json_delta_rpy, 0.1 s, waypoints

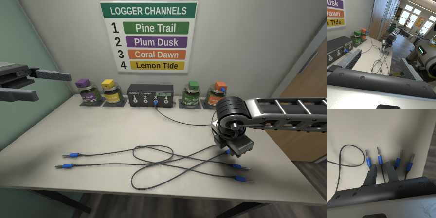R 361 -219 869, 15 -37 -92, -92 -40 2, 28. L 343 285 1114, 20 -96 -19, -97 -22 11, 110. Base. Camera 126 5 1229, 78 5 -63, 6 -100 0

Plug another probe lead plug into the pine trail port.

{"right": {"position": {"x": 7.2, "y": -8.3, "z": -23.7}, "rotation": {"roll": 0.0, "pitch": -0.1, "yaw": 0.4}, "grip": 0.26}, "left": {"position": {"x": 0.0, "y": -0.1, "z": 0.0}}}
